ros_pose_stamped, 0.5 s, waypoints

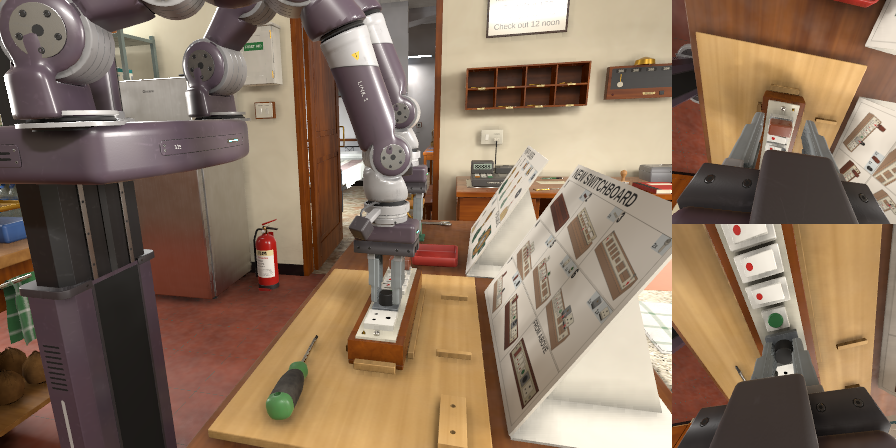R 452 -16 82, 0 0 -100, 100 -8 0, 23. L 453 184 143, 0 0 -100, 100 -1 0, 51. Base. Camera 551 -662 363, -26 93 -24, 96 26 -3
right_pose: {position: {x: 0.4520, y: -0.0162, z: 0.0818}, orientation: {x: 0.736, y: 0.677, z: -0.002, w: 0.000}}
right_gripper: {position: 0.0234}
left_pose: {position: {x: 0.4534, y: 0.1837, z: 0.1434}, orientation: {x: 0.711, y: 0.703, z: 0.002, w: 0.001}}
left_gripper: {position: 0.0506}
base: {forward: 0.0000, left: 0.0000, turn_left: 0.000}

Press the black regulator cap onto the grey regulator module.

right_pose: {position: {x: 0.4518, y: -0.0166, z: 0.0814}, orientation: {x: 0.736, y: 0.677, z: -0.004, w: 0.000}}
right_gripper: {position: 0.0364}
left_pose: {position: {x: 0.4537, y: 0.1833, z: 0.1431}, orientation: {x: 0.711, y: 0.703, z: 0.002, w: 0.001}}
base: {forward: -0.0001, left: 0.0000, turn_left: 0.000}
